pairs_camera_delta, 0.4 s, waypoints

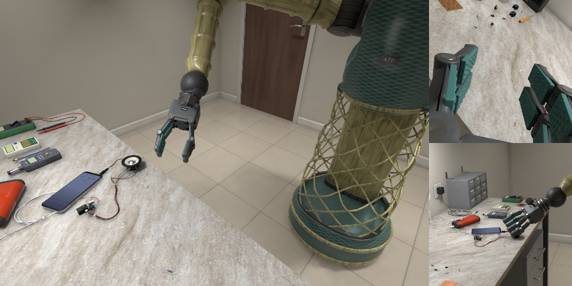R -110 21 612, -21 87 -45, -98 -21 6, 61. Camera 481, -1 -85 -53

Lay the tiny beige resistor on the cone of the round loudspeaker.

position x=-87 y=+52 z=+47 rotation rx=+11.2 ry=+14.9 rz=-4.4 grip=-5
